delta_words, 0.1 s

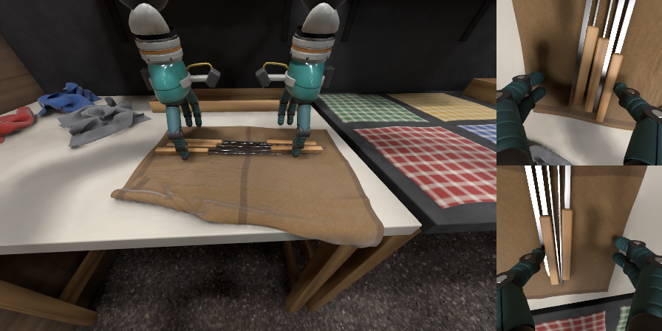R 95 183 332, -1 99 14, -4 -14 99, 92, tips 0 -55 146, 12 54 147, -12 54 147. L -131 184 325, 0 99 14, 5 14 -99, 93, tips 0 56 146, 12 -54 146, -12 -54 146. Base. Head -3 40. Camera 211, 0 64 77, 100 0 0

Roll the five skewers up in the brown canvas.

R away 7 tipaway 0 close 1i500501500m500500501 L away 8 tipaway 0 open 1t500500500i500500500m500500500 B500500500 E501499
